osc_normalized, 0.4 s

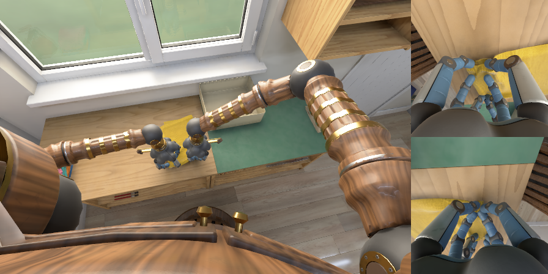R 462 115 867, -1 3 -100, -89 45 2, 2, tips 0 -12 179, 8 7 177, -5 10 178, -19 -1 173. L 415 243 870, 2 -10 -99, 53 84 -8, 40, tips 0 30 179, 30 0 179, 0 -30 179, -30 0 179. Base. Camera 100 13 1778, 46 7 -88, 15 -99 0

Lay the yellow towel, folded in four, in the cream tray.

[0.000, 0.000, 0.000, 0.000, 0.000, 0.000, 1.00, 0.000, 0.000, 0.000, 0.000, 0.000, 0.000, 0.000, 0.000, 0.000, 0.000, 0.000, 0.000, -0.007, 0.007, 0.061, 0.000, 0.000, 0.000, 0.61, 0.000, -0.007, 0.000, -0.012, 0.000, -0.001, 0.001, 0.010, -0.001, 0.009, 0.002, -0.003, 0.000, 0.000, 0.000]
